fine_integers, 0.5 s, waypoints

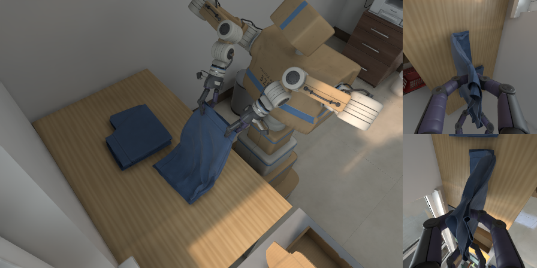R 450 -69 326, 52 27 -81, -84 1 -54, 0, tips 0 -16 144, 0 0 140. L 450 67 326, 51 -28 -81, 85 -1 53, 1, tips 0 14 143, 0 -4 140. Base. Camera 951 457 1157, -41 -44 -80, -77 63 4
44995,-6943,32646,-18557,17244,-2764,0,0,-1613,14418,0,19,13954,45043,6739,32622,18743,17150,2632,86,0,1367,14348,0,-379,14044,0,0,0

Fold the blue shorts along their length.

49068,-6976,40955,-18441,17015,-3049,0,0,1284,12766,0,-3056,11758,49144,6788,40907,18519,16979,2979,0,0,-1420,12719,0,2810,11840,-5,1,1
